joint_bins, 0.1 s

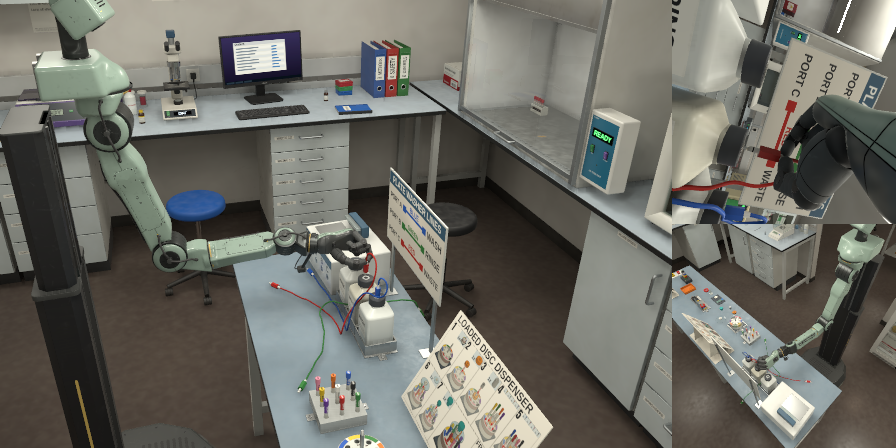R joints 5 10 86 -58 -17 -13, 758 -157 236, 54 -80 -24, 84 50 22, 0, tips 20 47 129, 25 66 131, 8 54 76, -13 51 68. Torso joints 825. Base. Camera 175 -1668 1208, 27 85 -46, 95 -30 1

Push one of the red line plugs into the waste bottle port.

128 128 125 112 130 143 0 128 128 128 128 128 128 128 128 128 128 128 128 128 128 128 128
